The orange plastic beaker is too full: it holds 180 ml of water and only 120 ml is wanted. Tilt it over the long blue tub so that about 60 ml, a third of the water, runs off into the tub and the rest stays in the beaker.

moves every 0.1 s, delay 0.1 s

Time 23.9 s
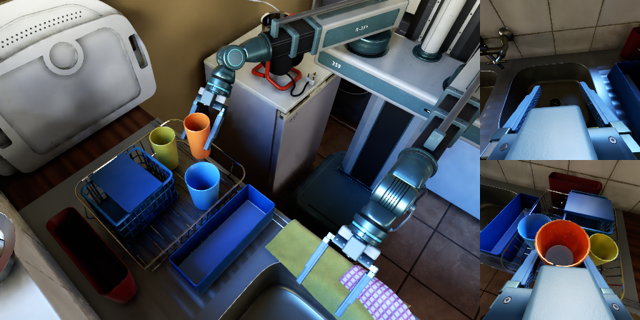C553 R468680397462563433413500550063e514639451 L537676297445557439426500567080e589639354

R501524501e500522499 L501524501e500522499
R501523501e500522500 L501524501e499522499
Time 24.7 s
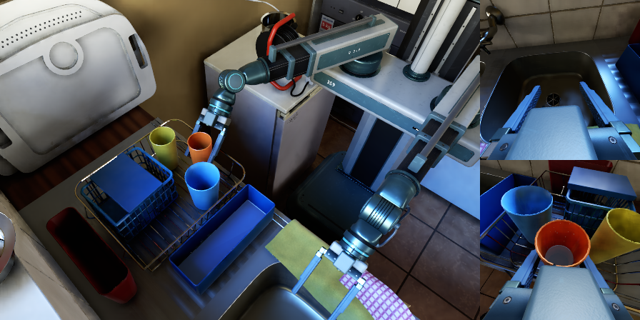C553 R468699397461562432413500550063e515659451 L537695297444556439426500567080e589659354

hold
hold
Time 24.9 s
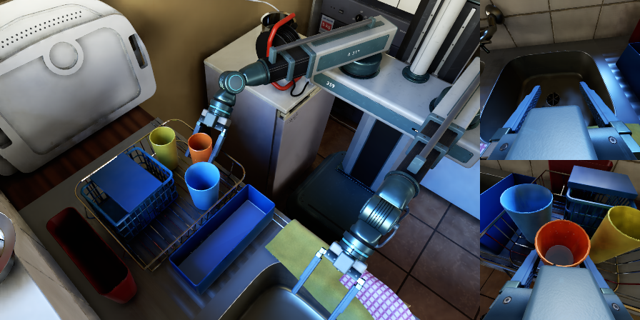C553 R468699397461562432413500550063e515660451 L537695297444556439426500567080e589660354

hold
R501499501500500500517
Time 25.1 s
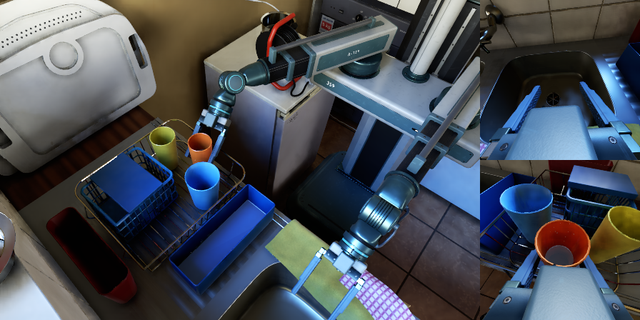C553 R468699397461562432413500550063e515660451 L537695297444556439426500567080e589660354

hold
hold
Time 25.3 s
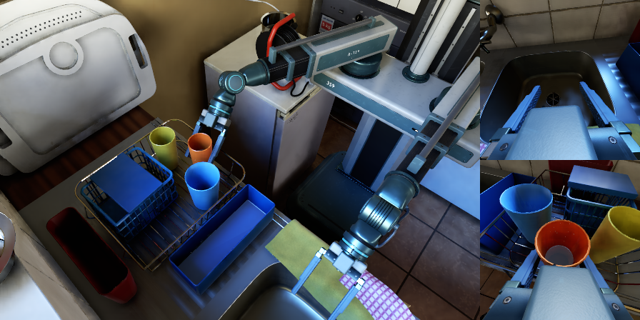C553 R468699397461562432413500550063e515660451 L537695297444556439426500567080e589660354

hold
hold
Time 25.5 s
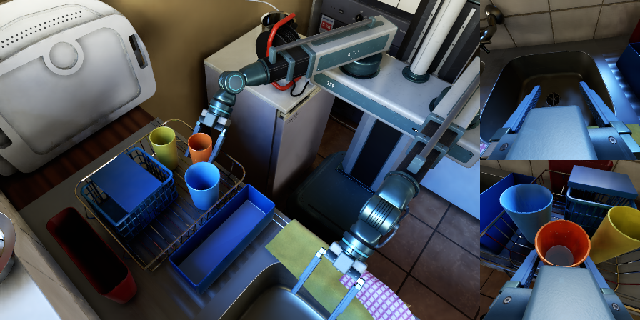C553 R468699397461562432413500550071e515660451 L537695297444556439426500567080e589660354

hold
hold
